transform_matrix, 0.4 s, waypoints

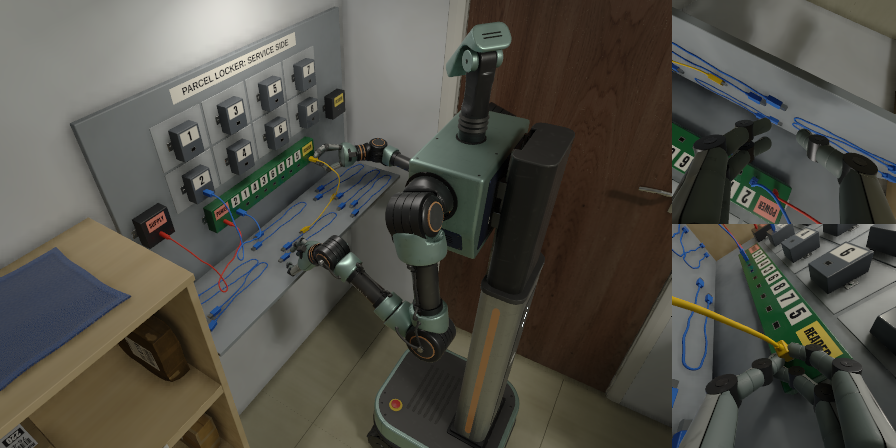R 658 -188 976, 62 78 6, 30 -32 90, 0, tips 0 -8 143, 12 11 145, -12 -7 142. L 467 204 893, 78 -19 -60, -9 91 -41, 26, tips 0 22 145, 12 -22 147, -12 -21 146. Base. Camera -266 965 1849, 47 -63 -62, -83 -56 -5
right matrix: -0.719 0.304 0.625 0.658 0.542 -0.316 0.778 -0.188 0.434 0.899 0.063 0.976; gripper: 0.000; thumb: 0.000 -0.008 0.143; index: 0.012 0.011 0.145; middle: -0.012 -0.007 0.142
left matrix: -0.623 -0.094 0.777 0.467 -0.372 0.909 -0.188 0.204 -0.689 -0.406 -0.601 0.893; gripper: 0.026; thumb: 0.000 0.022 0.145; index: 0.012 -0.022 0.147; middle: -0.012 -0.021 0.146
base: 0.000 0.000 0.000

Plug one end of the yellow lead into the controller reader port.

right matrix: -0.715 0.302 0.630 0.669 0.547 -0.319 0.774 -0.184 0.435 0.898 0.063 0.978; thumb: 0.000 0.022 0.123; index: 0.012 -0.015 0.132; middle: -0.012 -0.023 0.130
left matrix: -0.624 -0.095 0.776 0.468 -0.373 0.909 -0.189 0.204 -0.687 -0.407 -0.602 0.893; index: 0.012 -0.022 0.146
